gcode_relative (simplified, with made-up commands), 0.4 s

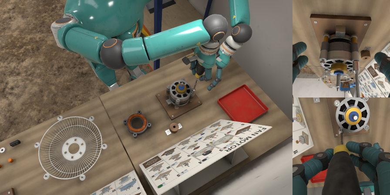R 555 37 245, 0 1 -100, -94 33 0, 15, tips 0 -17 145, 12 15 145, -12 16 146. L 534 111 126, -12 -56 -82, 97 -23 1, 105, tips 0 61 146, 12 -60 147, -12 -61 147. Base. Camera 777 -405 930, -37 29 -88, 66 75 -3

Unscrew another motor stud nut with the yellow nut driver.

T1 G91 G1 X-0.8 Y0.3 Z1.3 A0.0 B-0.2 C48.4 S0.5
T1 M100 (index) 0.0 1.4 1.0
T1 M100 (middle) 0.0 1.4 0.8
T2 G91 G1 X0.0 Y0.0 Z0.0 A0.0 B0.0 C0.0 S105.4
